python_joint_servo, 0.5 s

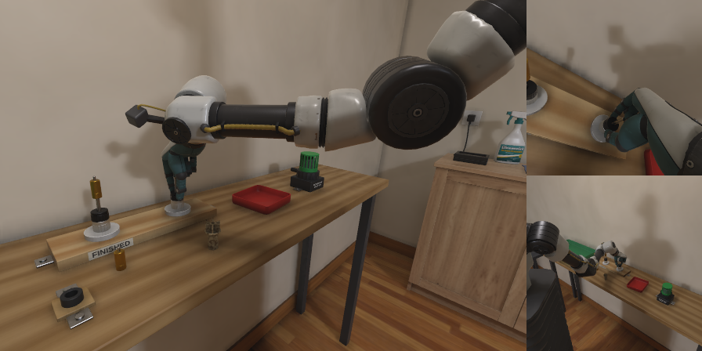R joints 32 17 55 -11 -60 47, 573 -460 865, 1 1 -100, 66 -75 0, 11, tips 15 29 124, 16 65 125, 6 45 62, -10 42 56, -22 42 51. Torso joints 438. Base. Camera 358 55 1068, 5 -96 -28, -100 -6 4
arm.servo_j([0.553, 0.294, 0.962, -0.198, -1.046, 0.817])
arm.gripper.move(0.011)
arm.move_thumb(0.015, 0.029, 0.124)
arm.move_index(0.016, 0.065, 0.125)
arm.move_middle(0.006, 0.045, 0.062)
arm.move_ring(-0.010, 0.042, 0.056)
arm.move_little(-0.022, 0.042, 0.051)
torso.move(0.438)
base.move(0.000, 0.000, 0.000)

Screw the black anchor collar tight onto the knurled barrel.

arm.servo_j([0.608, 0.260, 0.869, -0.328, -1.106, 1.042])
arm.gripper.move(0.000)
arm.move_thumb(0.016, 0.040, 0.121)
arm.move_index(0.017, 0.052, 0.121)
arm.move_little(-0.021, 0.041, 0.051)
